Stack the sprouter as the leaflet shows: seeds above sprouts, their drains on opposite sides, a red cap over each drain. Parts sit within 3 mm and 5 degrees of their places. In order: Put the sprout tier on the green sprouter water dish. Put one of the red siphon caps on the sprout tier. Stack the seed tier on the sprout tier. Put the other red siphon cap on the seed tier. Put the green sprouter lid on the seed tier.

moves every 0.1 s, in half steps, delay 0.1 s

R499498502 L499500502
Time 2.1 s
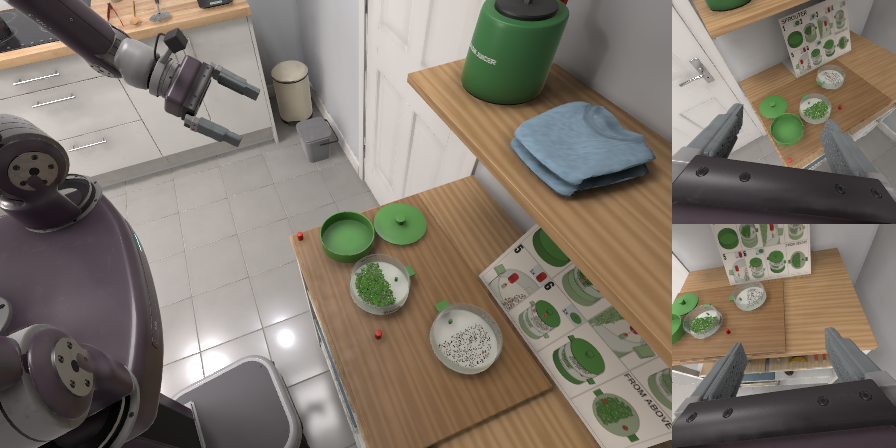C554 R487641240574558535543499410094e440539227 L454609385585553493476526407094e381521359

B503503500
B512511500
B522522500
B531531500
B537536500
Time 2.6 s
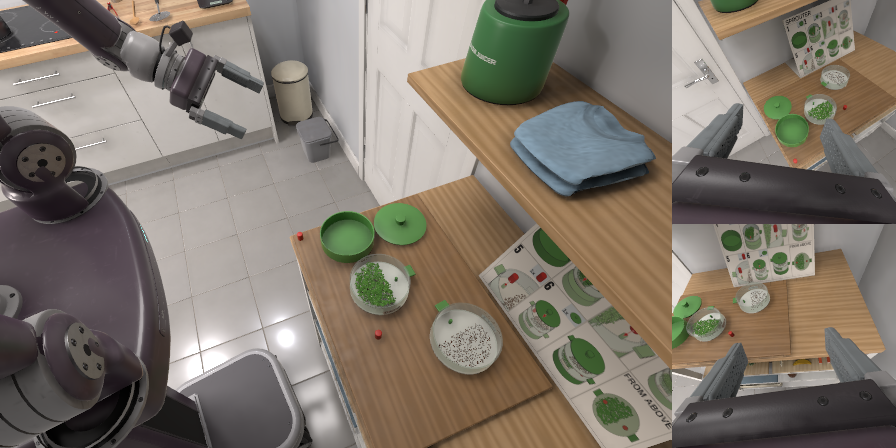C554 R489641247574557535543500410094e442539234 L456609392585553494476527407094e384521366

B539538500
B537536500
B531530500
B522522499
L495494487 B511511499
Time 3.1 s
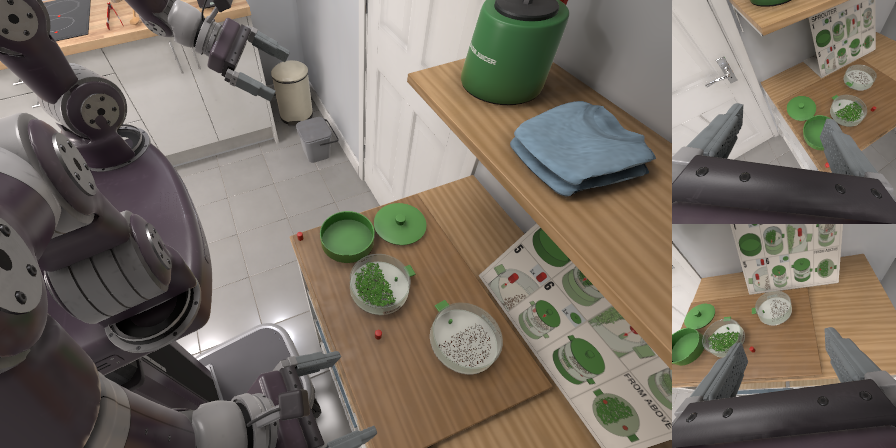C554 R498641276574558534543499410094e450539260 L465610421584553493476526407094e391521392

hold
hold
hold
R501500503
hold
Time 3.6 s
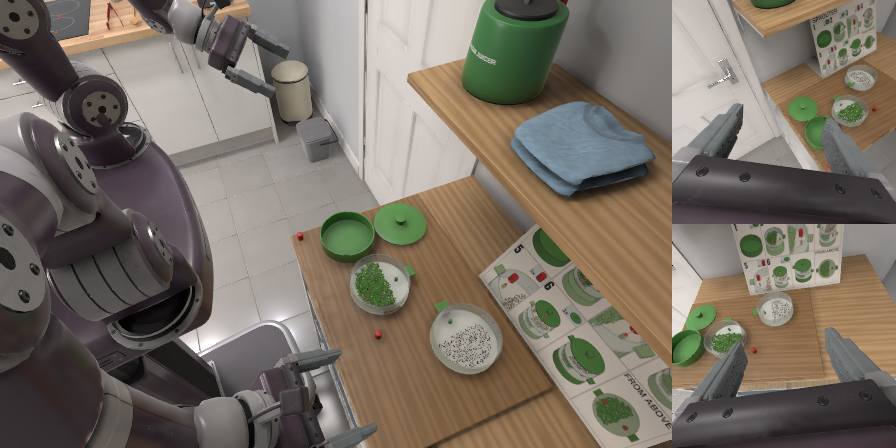C554 R498641275574558535543499410094e451539264 L465609420585553493476527407094e393521396

hold
hold
hold
L508512490500498506460
L524532484501498513460
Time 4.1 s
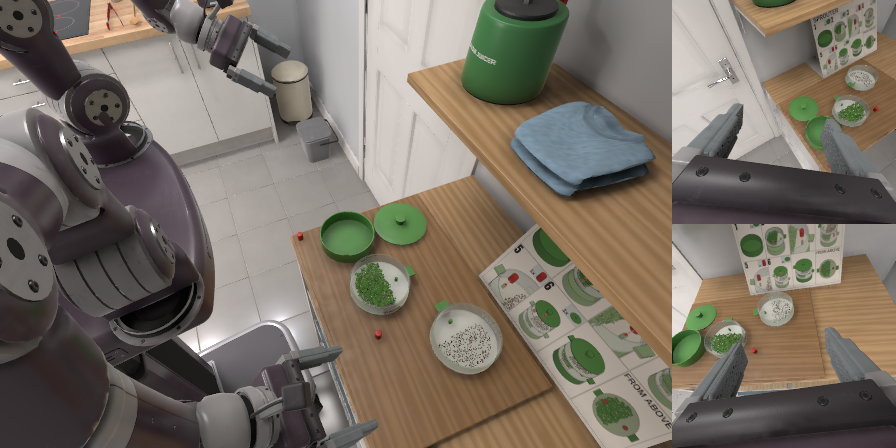C554 R498641276574558535543499410094e451539264 L465610421584554493476526407094e393521396

L540552475502498522460
L550566466501496529470
L555574460501496530500
L557578456501496530500
L556580453501496529500
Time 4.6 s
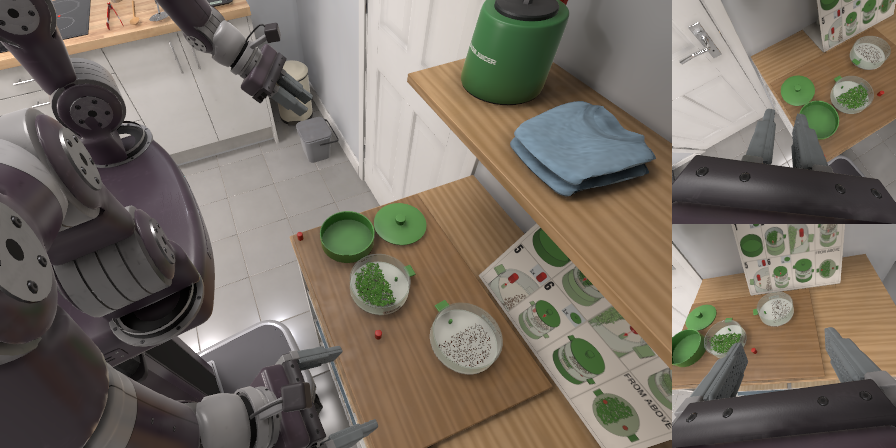C554 R498641276574558534543499410094e451539264 L478627412569572496473521406024e404524397

L553578450500498526500
L548578450498498521500
L546580450496500516500
L545580447495502513500
L543580446494502509500
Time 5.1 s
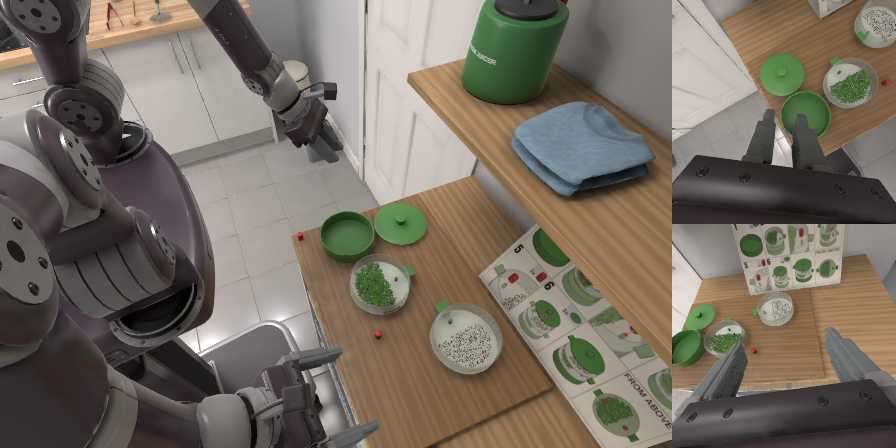C554 R498641276574558534543499410094e451539264 L492650397552585496470514406024e428537395

L542580444491500501500
L538582442489502496500
L535582441489502491500
L533580440487502488500e547584476
L528576440487502484500e544582477
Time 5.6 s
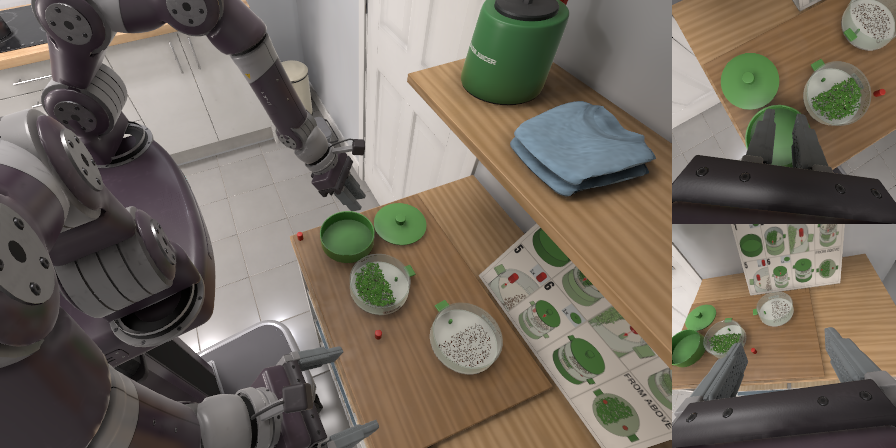C554 R499641276574558534543499410094e451539264 L504673381552585488469506405024e444558389

L524572445485502483500
L518554460488500487500
L510534474494500489500
L503514486497500492500
hold
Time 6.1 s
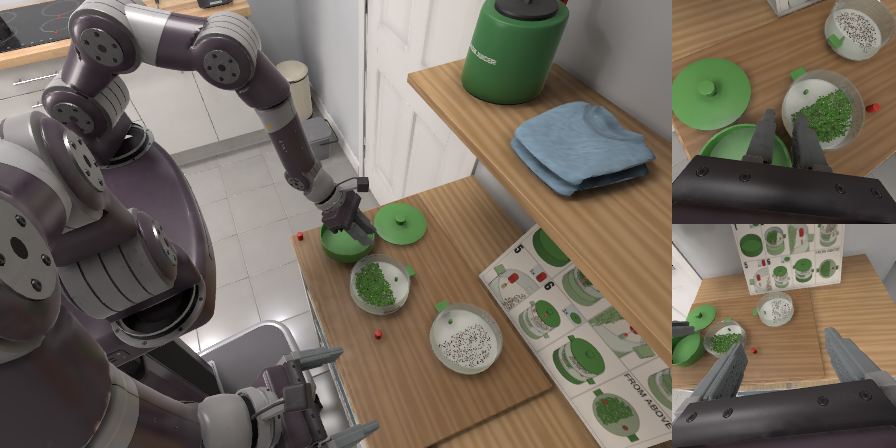C554 R499641276574558535543499410094e451539264 L509688370560577480468501405024e452577383

L497498501
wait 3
L497498501
hold
hold
L510508497
L525520493
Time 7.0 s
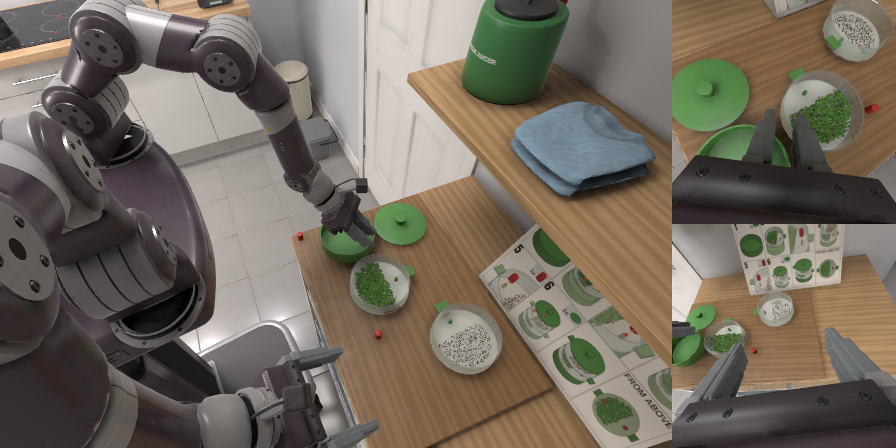C554 R499641276574558535543499410094e451539264 L509688369561577480468500405024e452577383

L539536488
L547544485
L537544489
L522540494
L510532497
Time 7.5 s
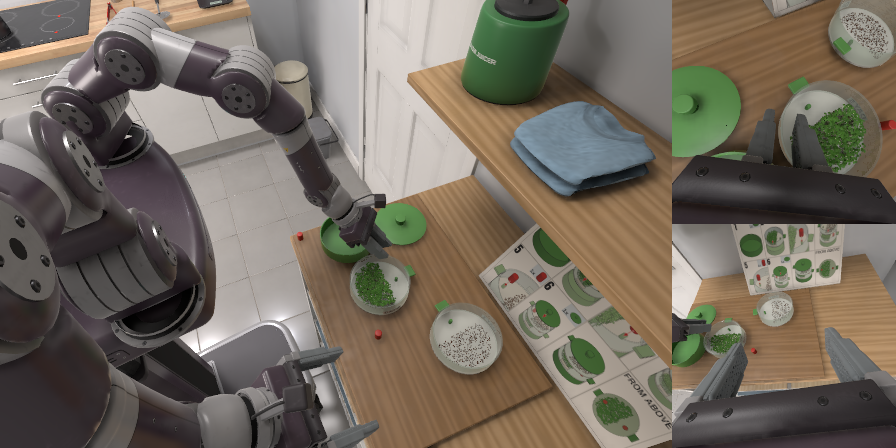C554 R499641276574558535543499410094e451539264 L519698366561577480468500405024e456590381

L503526499
L500516500
hold
hold
L497498501500500500476
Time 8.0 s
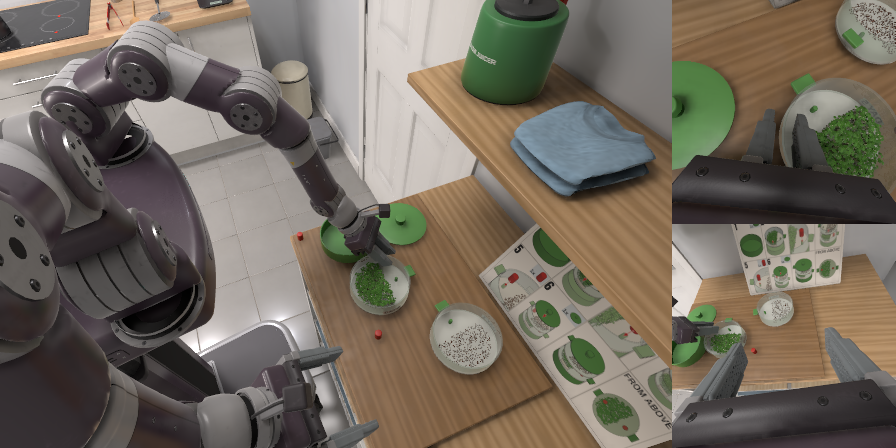C554 R499641276574558535543499410094e451539264 L521705365561577480468500405024e457597380

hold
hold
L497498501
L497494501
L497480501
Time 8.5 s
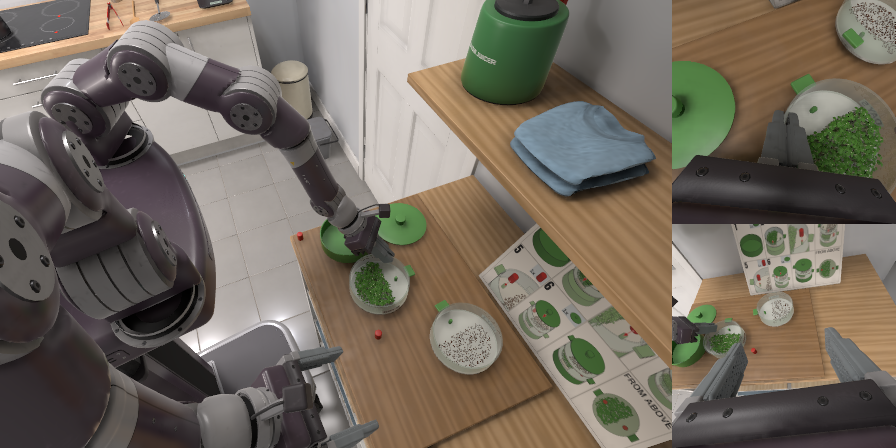C554 R499641276574558535543499410094e451539264 L521704365561577480468500405005e457596380

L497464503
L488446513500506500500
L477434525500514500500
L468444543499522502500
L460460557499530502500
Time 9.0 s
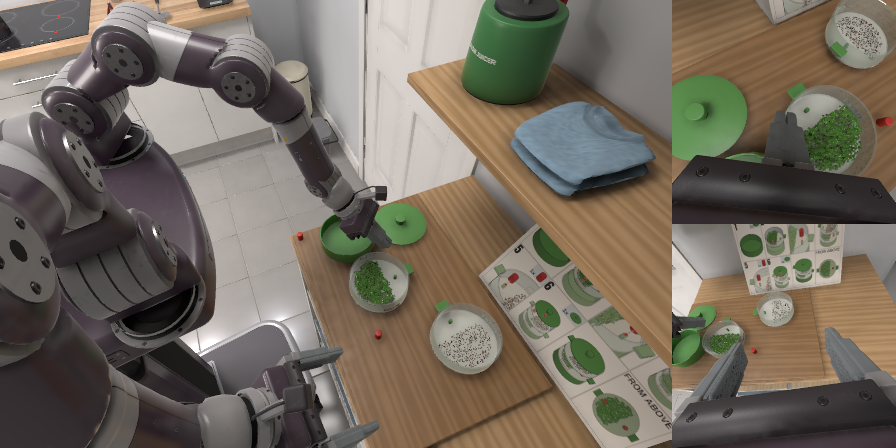C554 R499641276574558535543499410094e451539264 L518692369560576476462501408000e456585384

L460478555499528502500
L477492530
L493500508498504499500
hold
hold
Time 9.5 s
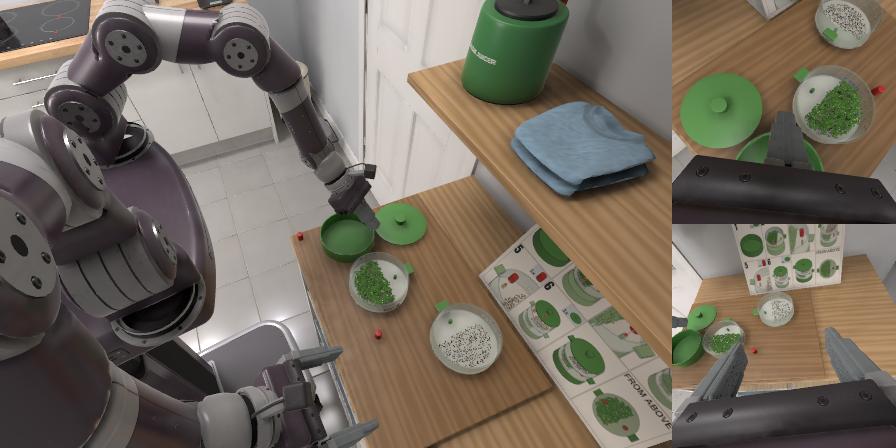C554 R499641276574558535543499410094e451539264 L513688378555576467448500414000e455579395

hold
L498500499500498500524
L506508490499492497500
L516520476498486495500
L525532458495478491500
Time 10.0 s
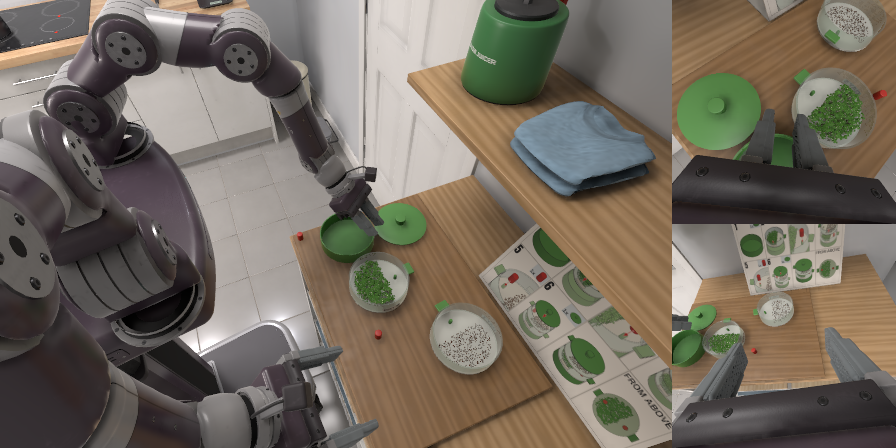C554 R498641276574558535543499410094e451539264 L514690376557576469452500412024e455580394

L530540452496472490500
L524542462497476490500
L513540477499486493500
L507534492499492497500
L505528498
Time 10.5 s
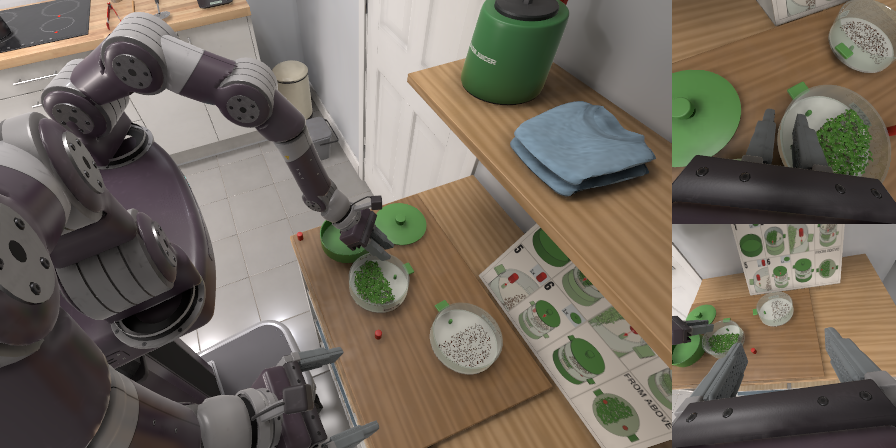C554 R499641276574558535543499410094e451539264 L520701367567571478469500405024e456594383

L500516500
L497504501
hold
L498498499501500498476
hold
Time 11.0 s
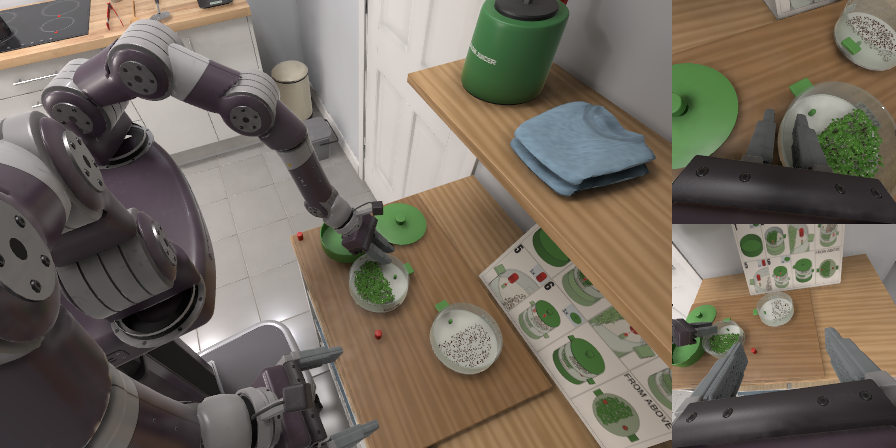C554 R499641276574558535543499410094e451539264 L521704366567571478470500405024e456599382

L497498501
hold
L497496501
L497482501
L496462505500502500500
L488446513499508502500
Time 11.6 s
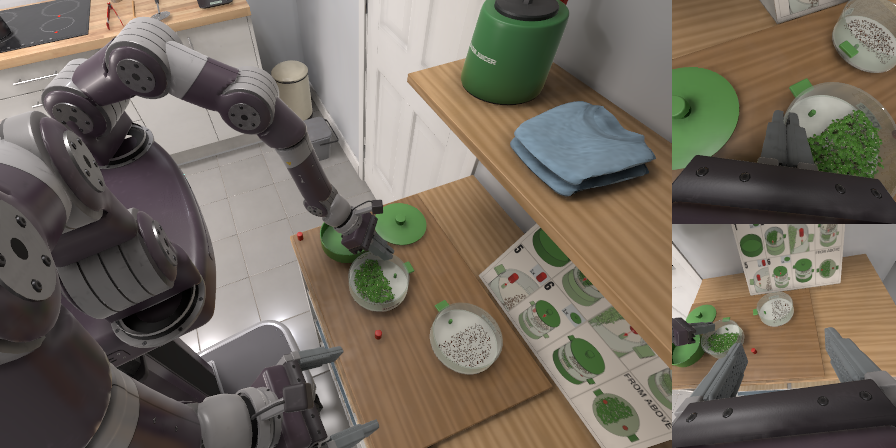C554 R499641276574558535543499410094e451539264 L521702367568570479469501405005e456597382

L479434524498514499500
L468440541498522499500
L461458553500528500500
L456478560499532502500
L453490563497534501500
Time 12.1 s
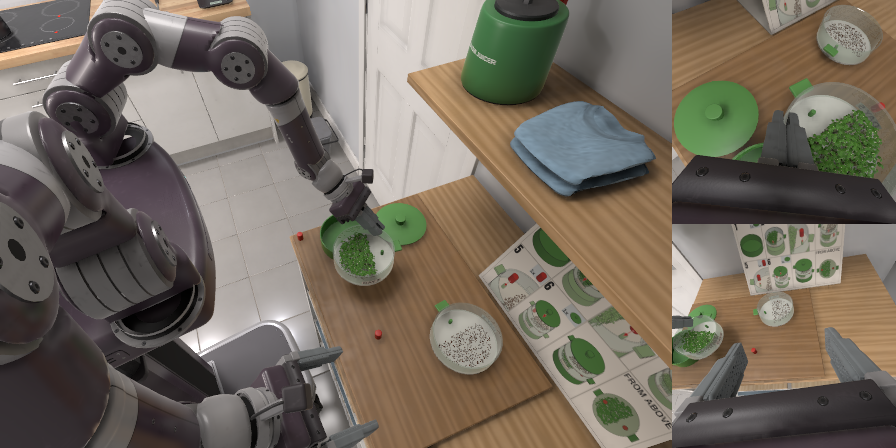C554 R498641276574558535543499410094e451539264 L514688377562571467452501412005e454582392

L452498565498534499500
L453506563500534500500
L452510560499534502500
L453512559499532502500
L462512547500524500500
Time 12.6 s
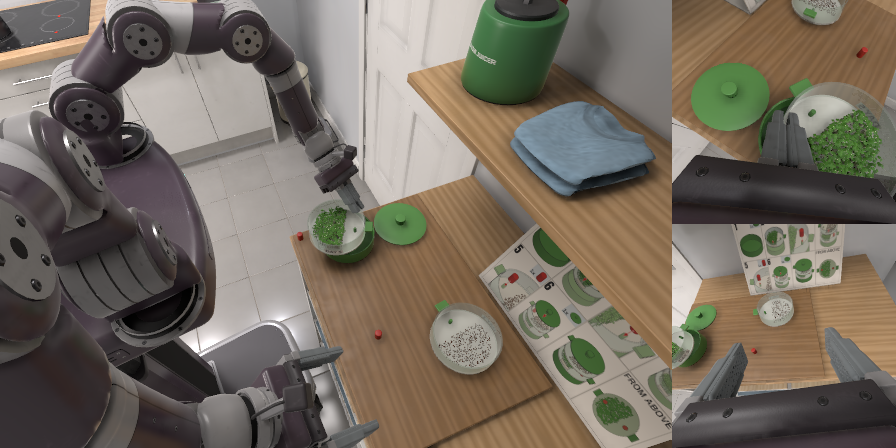C554 R499641276574558535543499410094e451539264 L502689394548571448427500432005e451582413

L474508533500516500500
L484504517
hold
hold
hold
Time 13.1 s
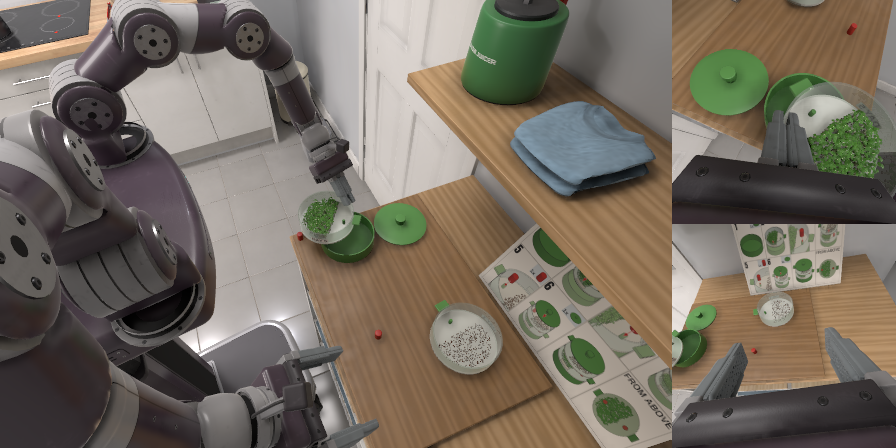C554 R499641276574558535543499410094e451539264 L498691400543571444420500440005e449585421

hold
hold
L516496492
L535498484
L550500477
L557500478
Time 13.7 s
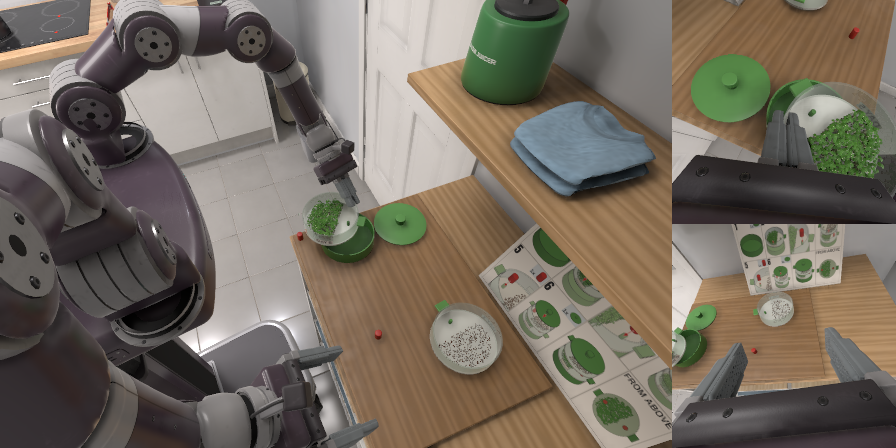C554 R498641276574558535543499410094e451539264 L502691398542571444420500440005e451586419

L539508483
L516516493
L503518499
L497514501
hold
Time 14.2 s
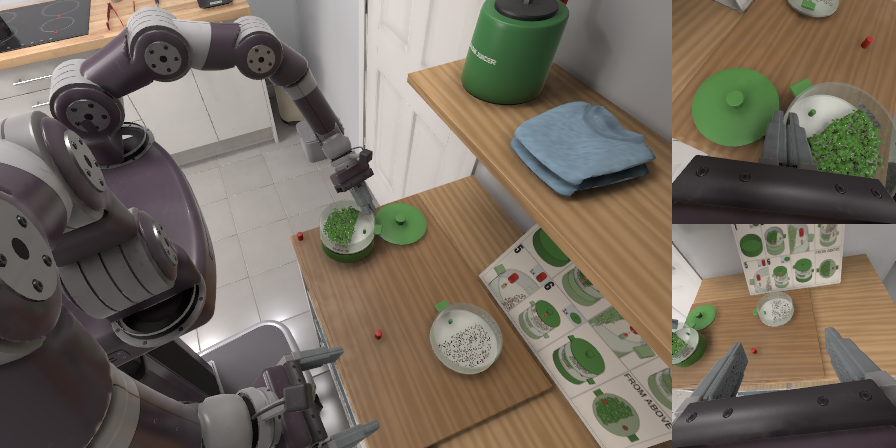C554 R499641276574558535543499410094e451539264 L511694394543571444420500440005e454592415

hold
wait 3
L496498500
hold
hold
hold
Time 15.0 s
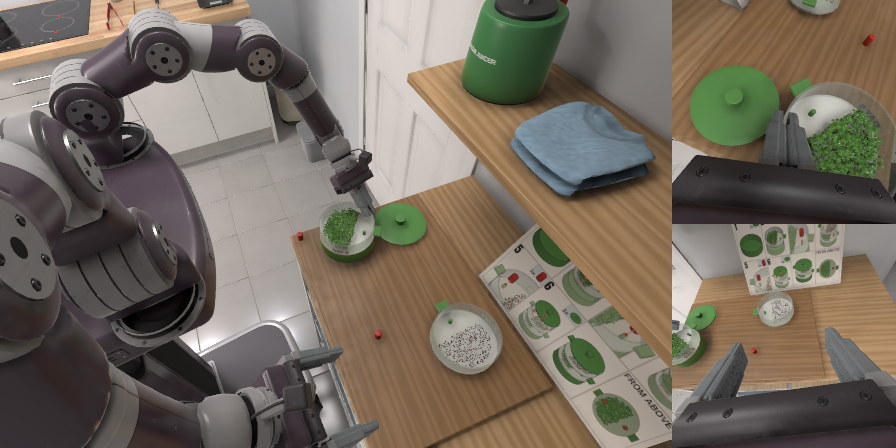C554 R499641276574558535543499410094e451539264 L510695394543571444420500440005e454593415

L498498499500500500513
hold
hold
hold
L496490500
L496472500
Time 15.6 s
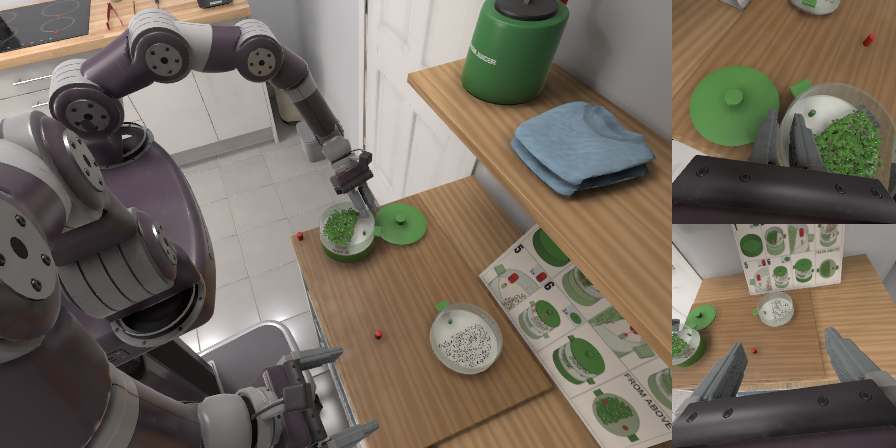C554 R499641276574558535543499410094e451539264 L511695394543571444420500440018e454593415

L497460497
L496456488500502500500
L496460466500504500516
L497472438501504503500
L495486416503506503500
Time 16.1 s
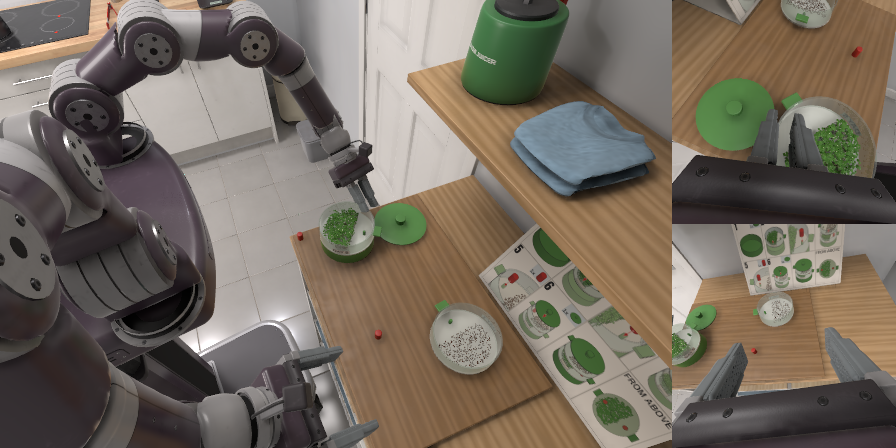C554 R499641276574558535543499410094e451539264 L510686390542571444420501441022e454584412

L493496405503508503500
L495502401503506503500
L495508401506506502500
L494512403506506502500
L494514403504506501500
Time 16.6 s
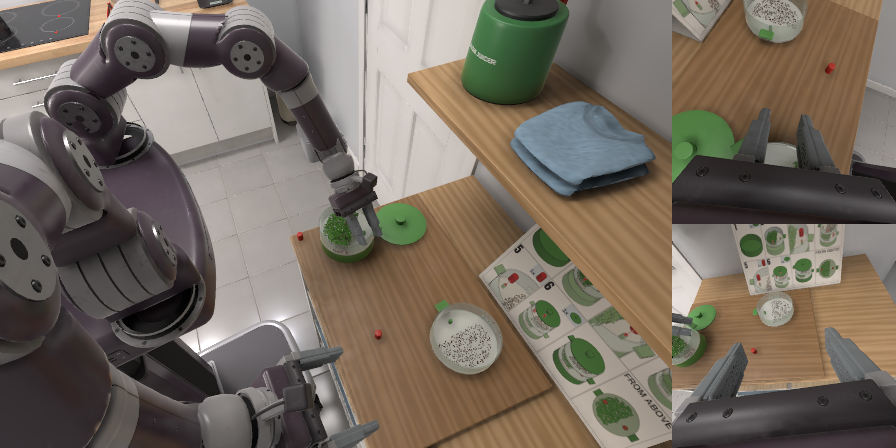C554 R499641276574558535543499410094e451539264 L509686364537575445416500445034e457580394

L495516401504508501500
L496518403503508503500
L496522408503506503500
L494526413502504501500
L495526431502502501500
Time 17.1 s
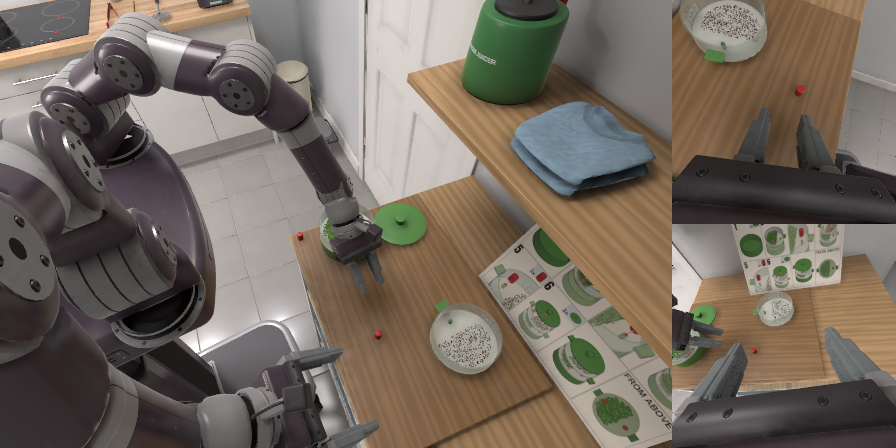C554 R499641276574558535543499410094e451539264 L508692337530578446413500451034e458585375

L498524458
L499518480
L500508496499500497500
hold
hold
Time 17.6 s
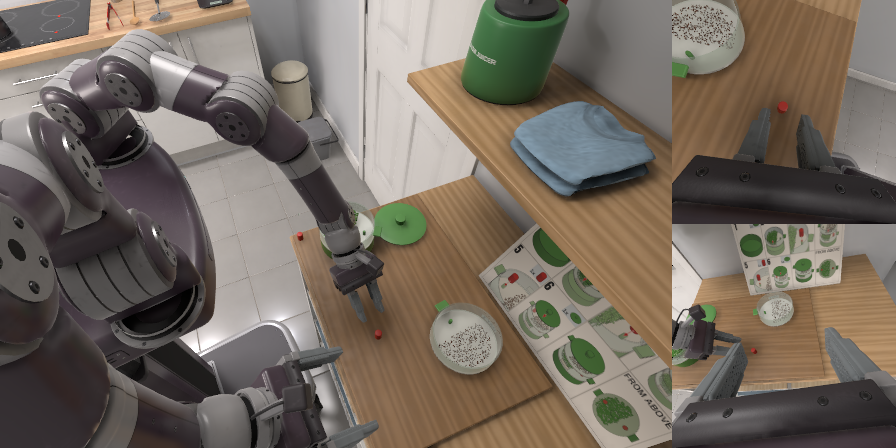C554 R499641276574558535543499410094e451539264 L507697326530579446412500452034e458591367

hold
L504510489
L512524477
L513534473
L512538475
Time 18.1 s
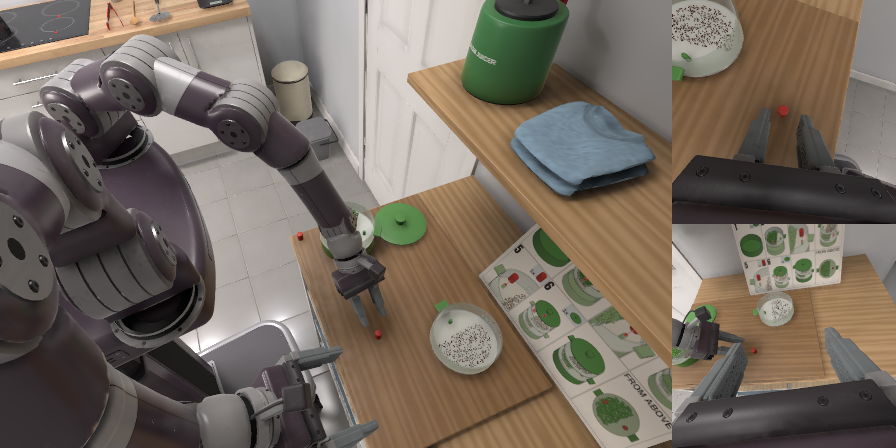C554 R498641276574558535543499410094e451539264 L509700323530579446412500452034e458595366

L509536482
L506528490
L501514496
hold
L497500501
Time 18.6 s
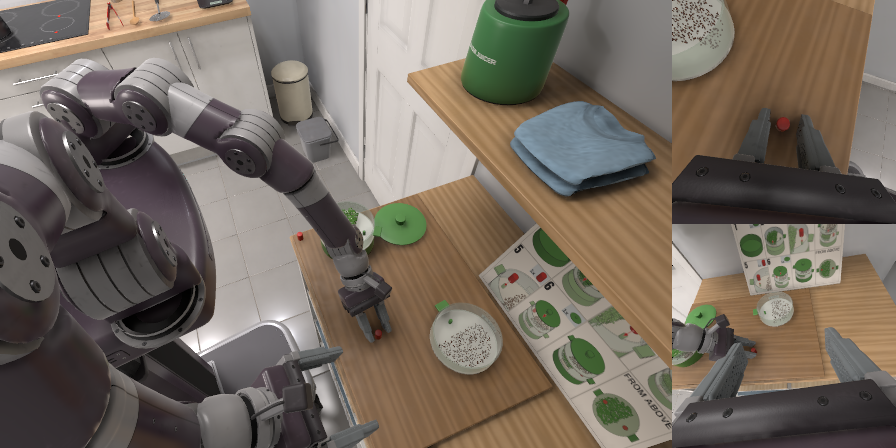C554 R499641276574558535543499410094e451539264 L511709319530579446412500452034e458605363

L497500501500500500466
hold
hold
hold
L497494501
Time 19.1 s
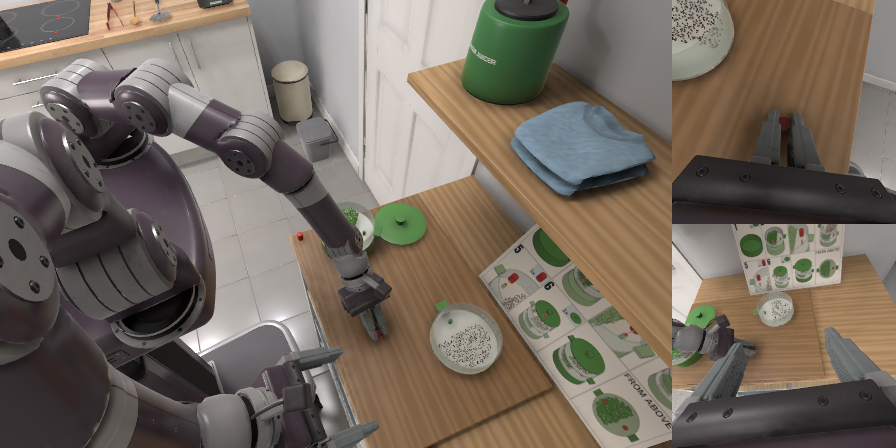C554 R499641276574558535543499410094e451539264 L511709319530579446412500452015e458605363

L497478503
L496460509500498500500
L492440529500490500500
L486430550500482500500
L481434574500476500500
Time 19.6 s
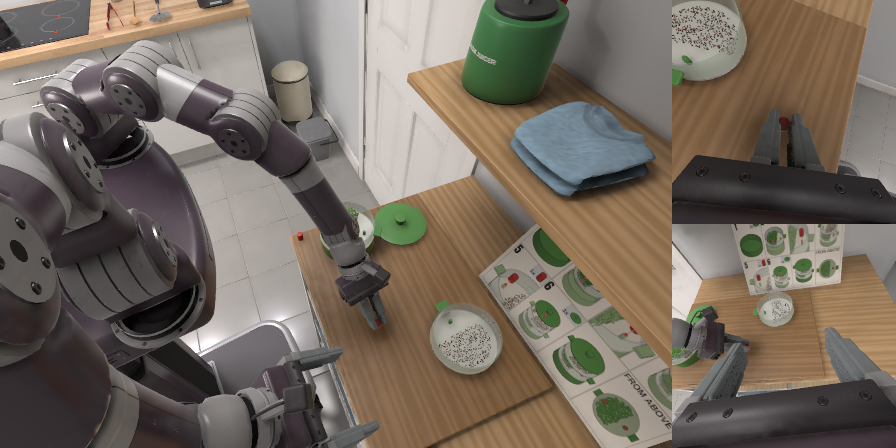C554 R499641276574558535543499410094e451539264 L511699323533578448415501447015e458596364

Re499500502 L479448591499470502500e488430540
L477460599499466502500
L478468603502464501500
L478474608502464501500
L478478608500464500500
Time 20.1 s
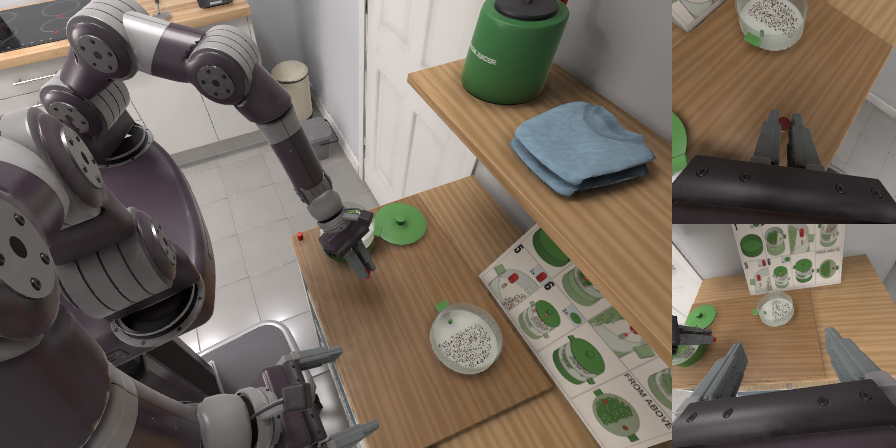C554 R499641276574558535543499410094e451539264 L506687349547578460435500424015e453578376

L476482607500462500500
L475486609502462501500
L476494607502466501500
L477502599500470500500
L484510571500480500500
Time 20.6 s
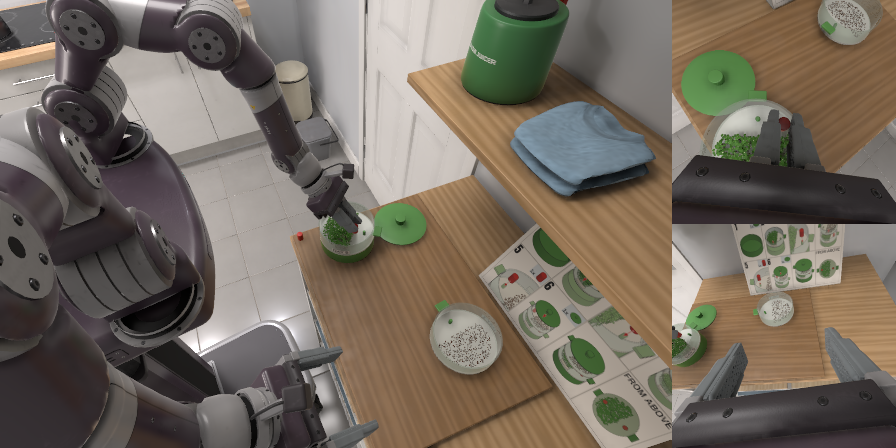C554 R498641276574558535543499410094e451539264 L500684378558578477463500407015e446572389

L489516543502488501500
L494512521
hold
hold
hold
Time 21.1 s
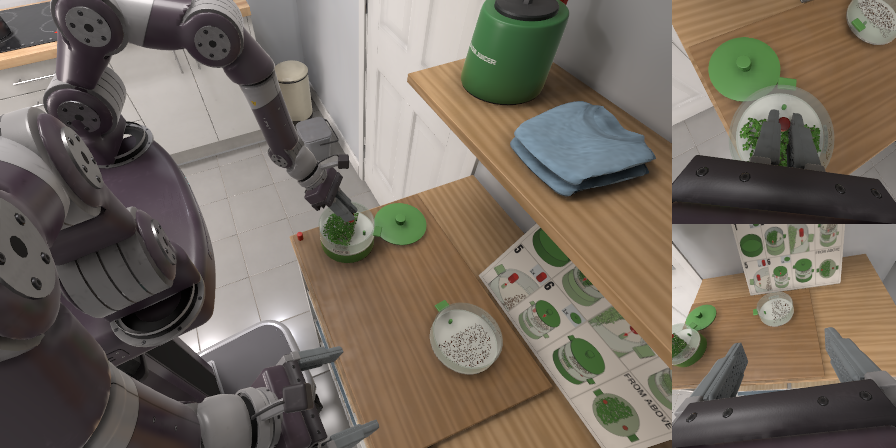C554 R499641276574558535543499410094e451539264 L498686386559579482471500404015e445574395

L512506496
L527514492
L533520487
L532522489
L522524494
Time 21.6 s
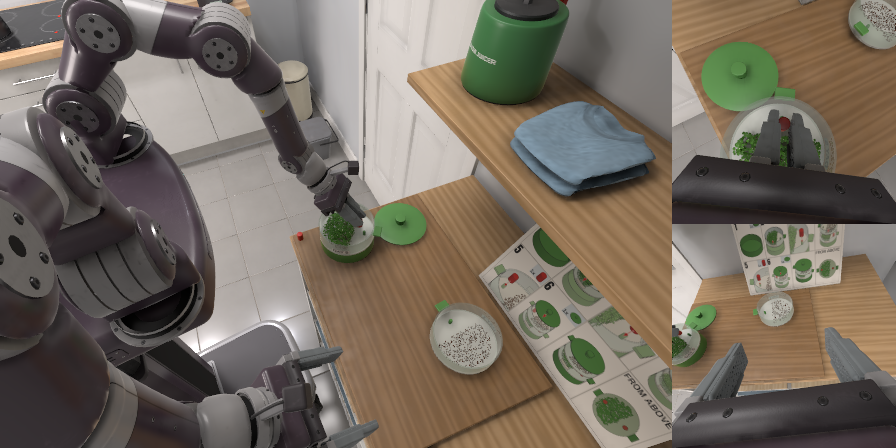C554 R499641276574558535543499410094e451539264 L505690384559579482471500404015e448577393

L507524499
L497522501
L496520500
L497516501
L497516501
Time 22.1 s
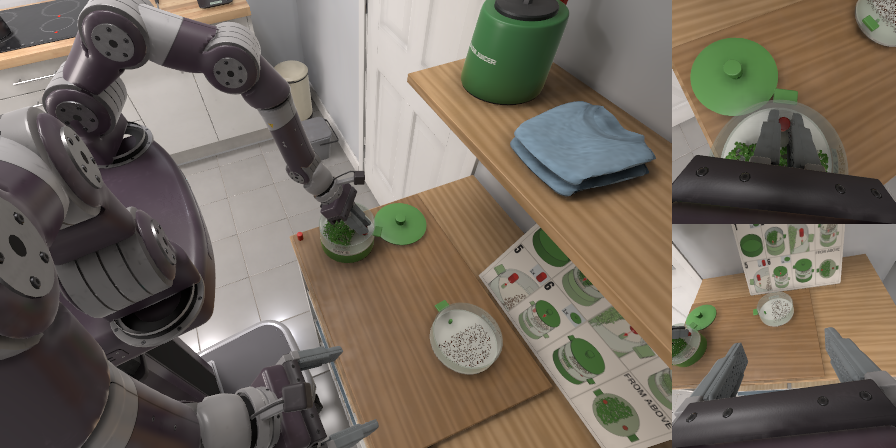C554 R498641276574558535543499410094e451539264 L507697383559579482471500404015e450584392

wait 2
L497500501
hold
L497500501500500500510
L497500501500500500507
hold
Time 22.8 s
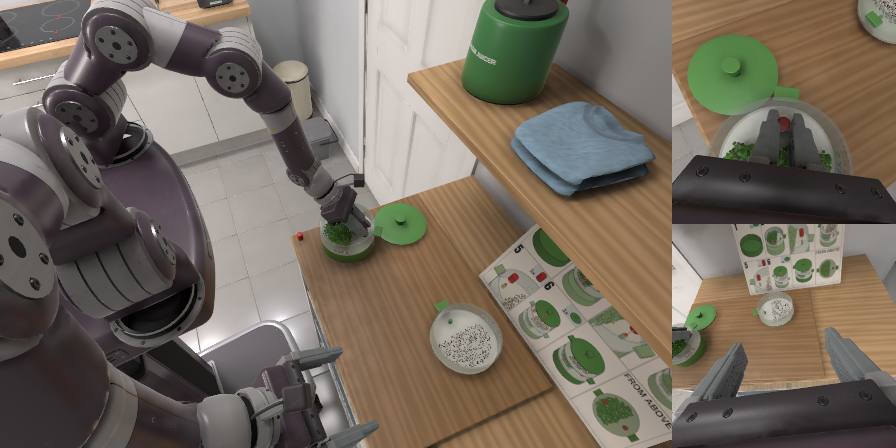C554 R498641276574558535543499410094e451539264 L507698383559579482471500404025e450586392

hold
R505504504500500500460 L497488501
R516516509499500502460 L497472501
R533530513498502506460 L497454503
R553546519495502507470 L495438507
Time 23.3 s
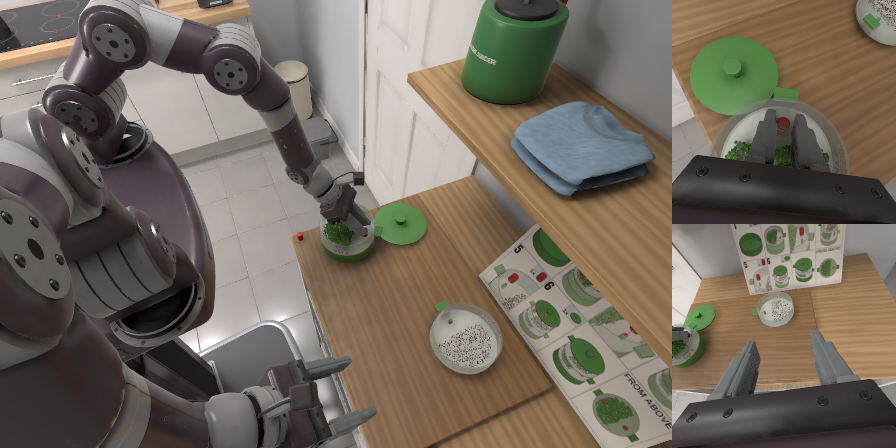C554 R501643277573558535543500410054e453541264 L507695383559579482471500404022e450584392

R565556526495502507500 L485432520500498500500
R569560528496504509500 L471436540498496499500
R570562528496504509500 L454444559498494499500
R570562528494504509500 L445454573498492499500
R571560527494504509500 L443462576499492497500
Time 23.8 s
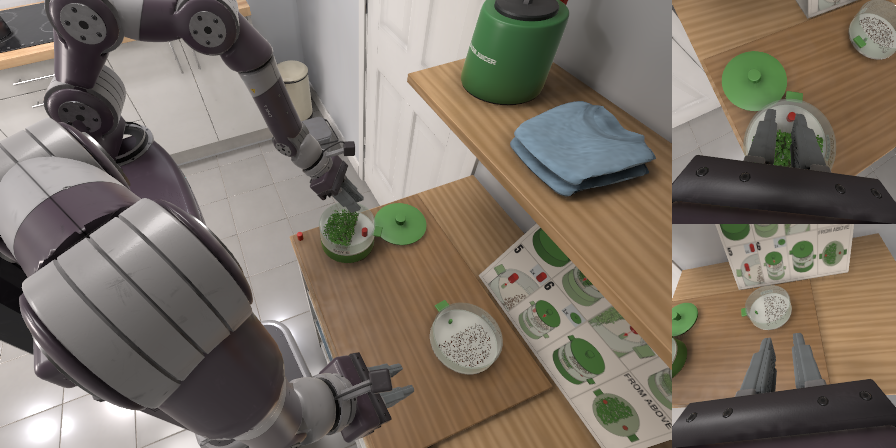C554 R519659283569565532541501409024e473553270 L501679391560578484474500404022e443568398

R571560527494504509500 L441466577501492498500
R574562526494504509500 L440468579500492500500
R572560525494504509500 L440468579500490500500
R569558526494504509500 L441470577501490498500
R566556524494504509500 L445472573501492498500
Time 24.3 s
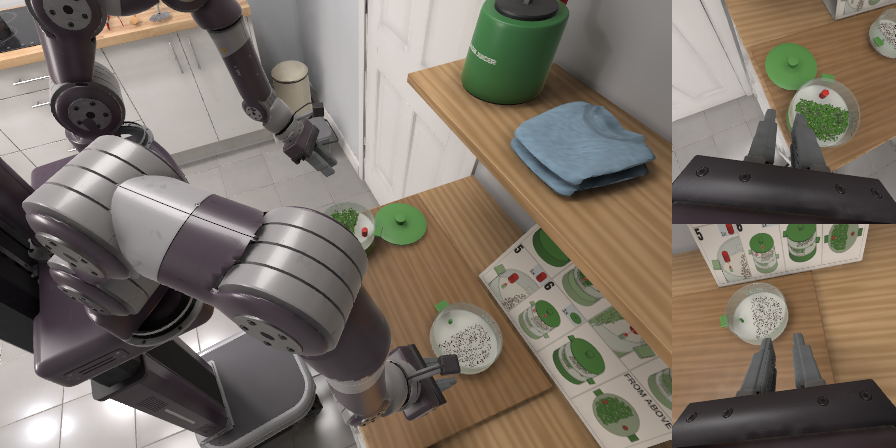C554 R540677291563572527539501408024e489568280 L486669413563577489482500402022e431558411

R556546521495504507500 L454476561498494499500
R539530516 L466482542498496499500
R520514508499502502500 L479490524500496500500
R508504501 L492494510
hold
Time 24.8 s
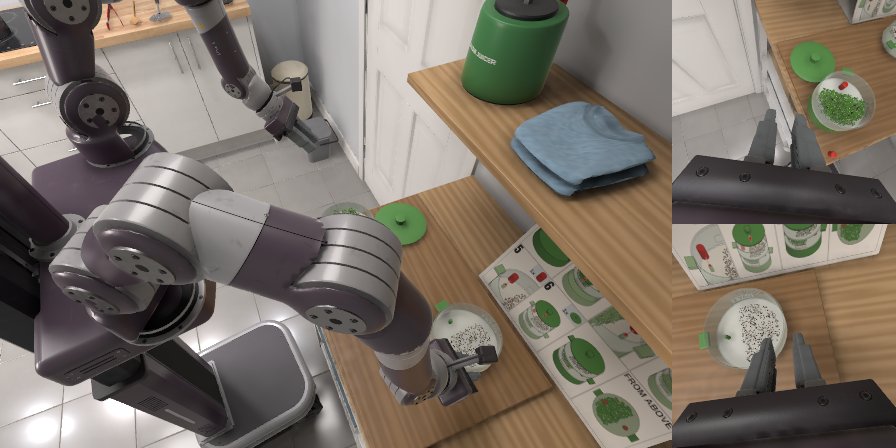C554 R554689296560577524537501407024e497579287 L476664427564576491487500401022e422553419

hold
hold
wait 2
R496496500
hold
R496496500
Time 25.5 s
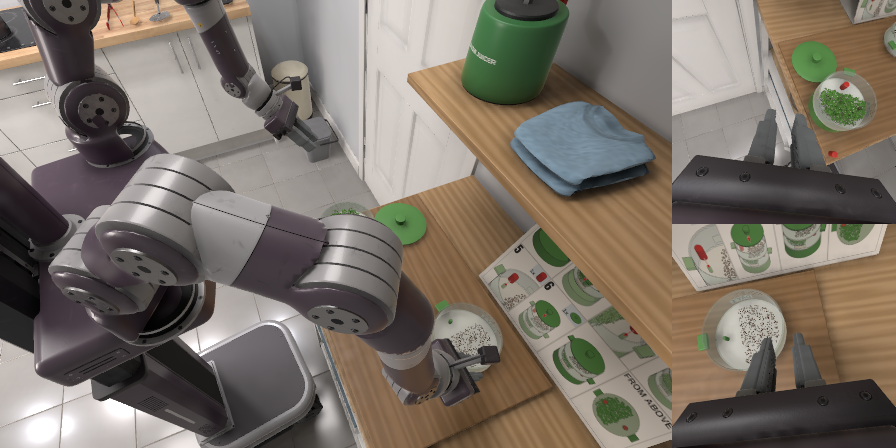C554 R554689296560577524536500407024e497579287 L476664427564576492488500401022e422553419

hold
hold
R512508507
R529518514
R546530521
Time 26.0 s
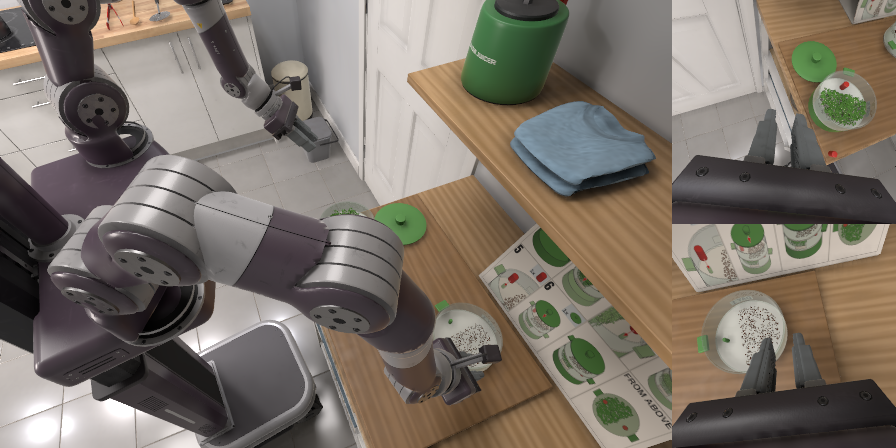C554 R556690297560577524536501407024e498580287 L475663427564576492488500401022e422553419

R553538524
R542540519
R525536512
R512532507 L496498500
R505526504
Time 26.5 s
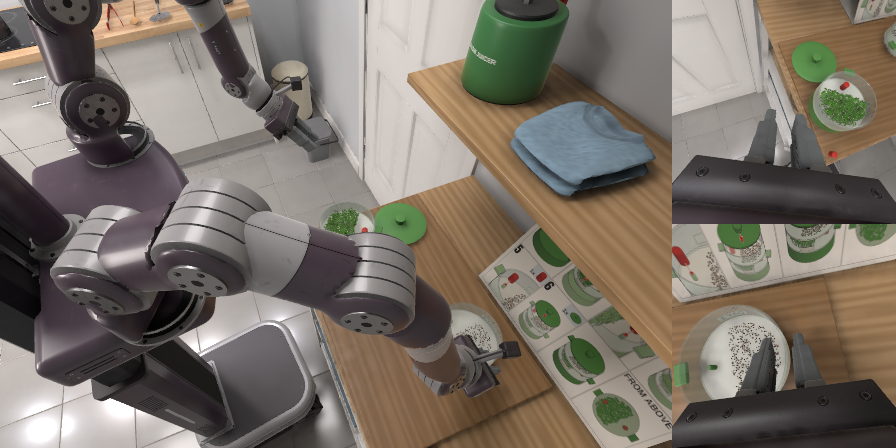C554 R567701301559577524537501407024e503592292 L476664427564576492488500401022e422553419

R500514500
hold
hold
R499496502498500499476
hold
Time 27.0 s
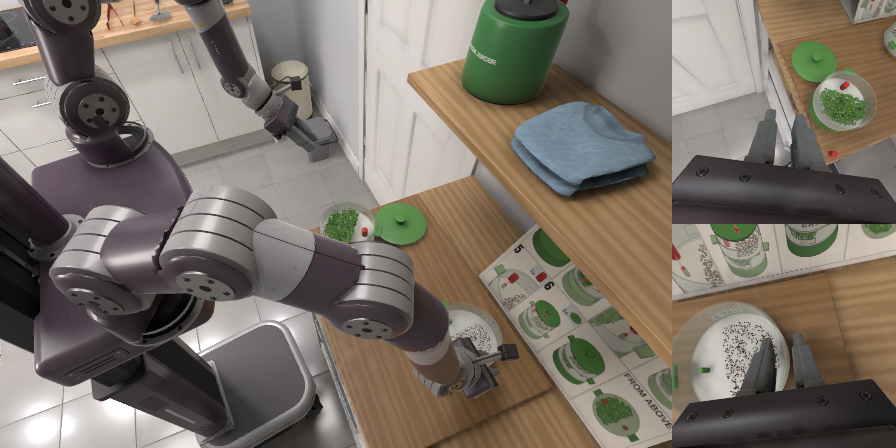C554 R568704301560577524536500407024e503597292 L476664427564576492488500401022e422553419

hold
hold
R496496500
R491486507
R482474517502494501500
R465464538502486501500
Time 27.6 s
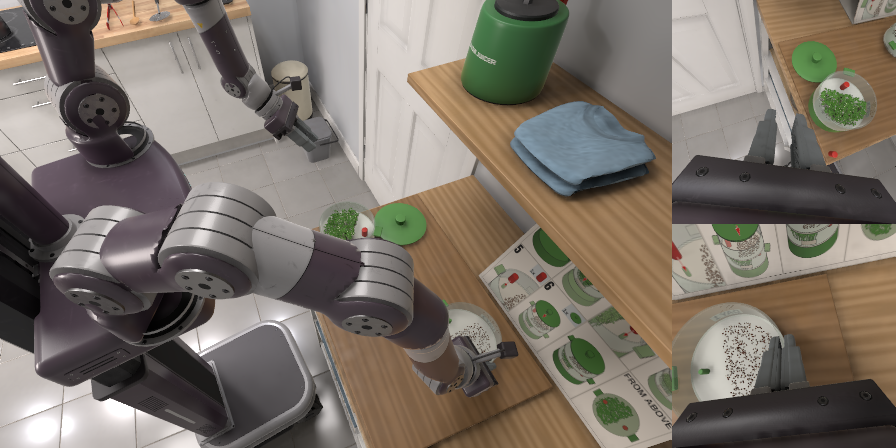C554 R567703302560577523536500407005e503595293 L476664427564576492488500401022e422553419

R449456557501480498500
R435454571501474498500
R427456578502472501500
R427456580502470501500
R427456580502470501500
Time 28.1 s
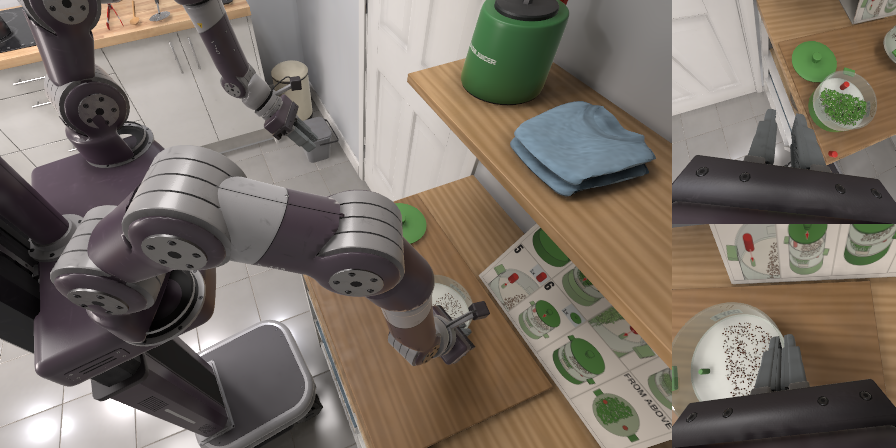C554 R553692318555577534553499415005e499582299 L476664427564576492488500401022e422553419

R427458580502470501500
R425458580502470501500
R425460580502468501500
R424462581502468501500
R424464581502470501500
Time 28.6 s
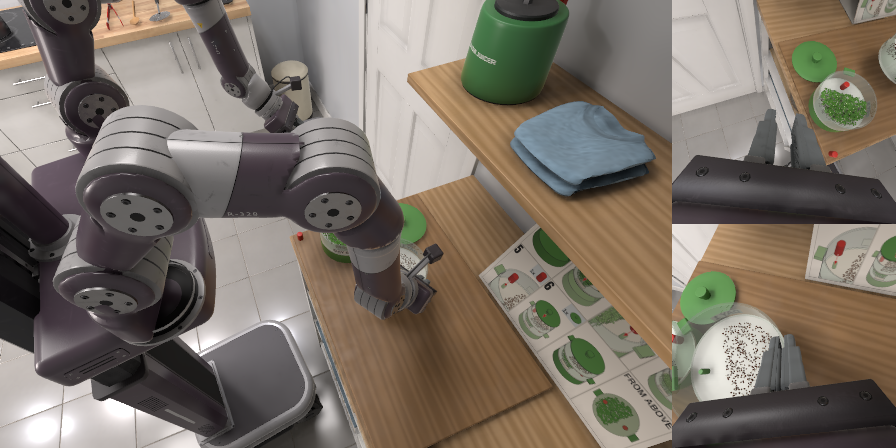C554 R534681340543577547575499433005e492569310 L476664427564576492488500401022e422553419

R422468581502470501500
R419474582501470503500
R422484581501472503500
R425502578502476501500
R432518567502480501500
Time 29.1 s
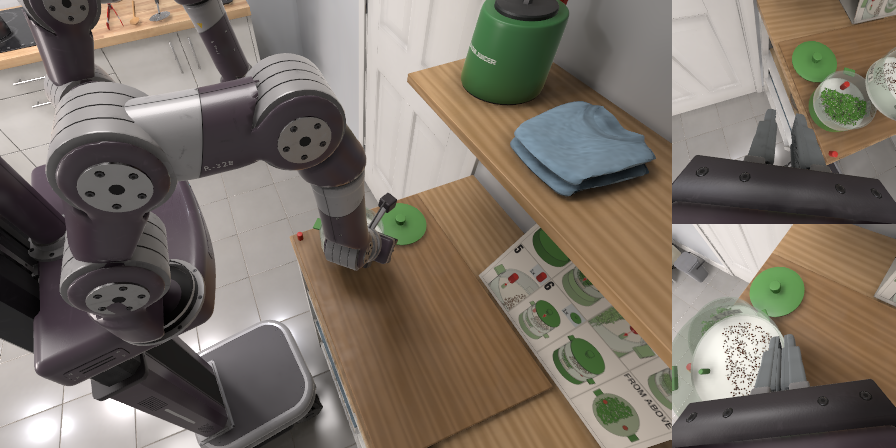C554 R514674362529577557590499456005e483561324 L475664427564576492488500401022e422553419

R453526548502486501500
R472526526
R488514508
R496504500
hold
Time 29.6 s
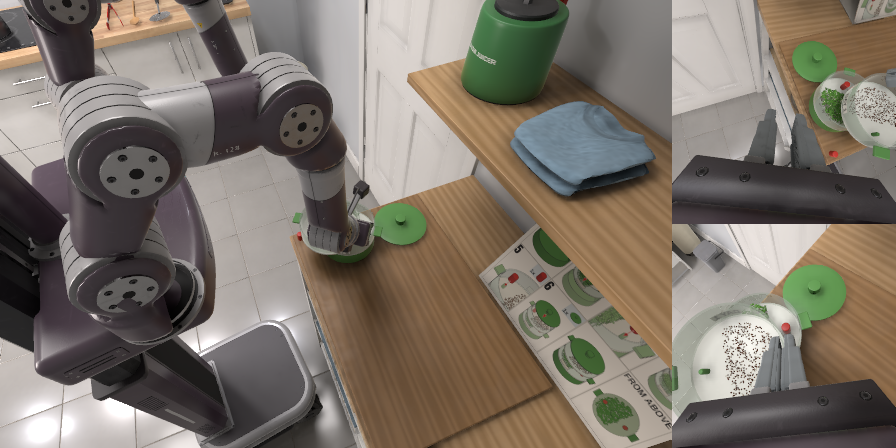C554 R503680374523577560594500465005e480567333 L476664427564576492488500401022e422553419

hold
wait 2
R499498497
hold
Re520500508
Re518498509 Le498500499
